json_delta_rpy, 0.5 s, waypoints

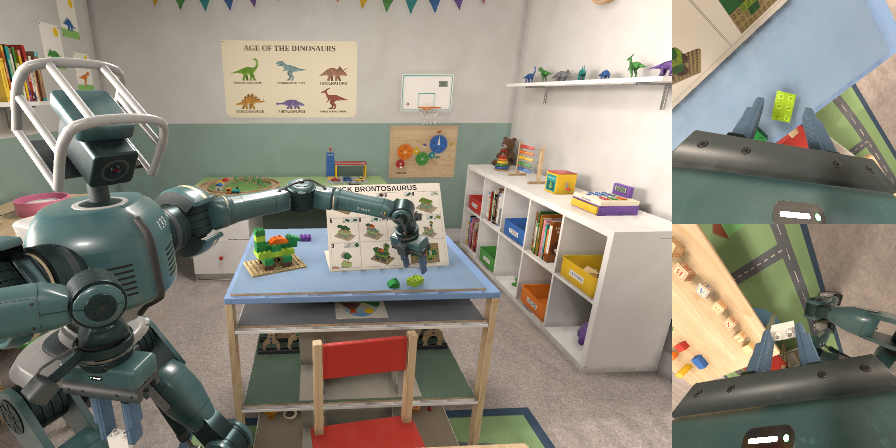R 327 -249 131, 1 -1 -100, -97 -22 0, 30. L 558 619 70, 15 35 -92, 92 -40 -1, 54. Base. Camera 780 -548 584, -37 88 -31, 92 39 0

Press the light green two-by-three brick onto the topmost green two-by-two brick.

{"right": {"position": {"x": 0.2, "y": 0.5, "z": 0.5}, "grip": 0.00}, "left": {"position": {"x": 2.6, "y": -1.1, "z": -16.0}, "rotation": {"roll": 0.1, "pitch": -0.3, "yaw": 0.1}}, "base": {"forward": -0.2, "left": 0.2, "turn_left": 0.0}}
